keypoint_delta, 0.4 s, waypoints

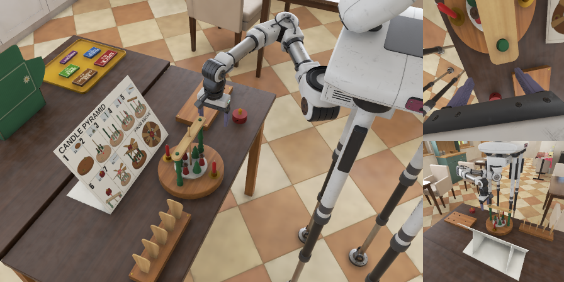R 10 988 1022, 0 100 -1, -91 0 41, 90. Base. Camera 1146, 0 73 68, 100 0 0

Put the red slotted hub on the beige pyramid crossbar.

R583553615501499500501499500 B500500500
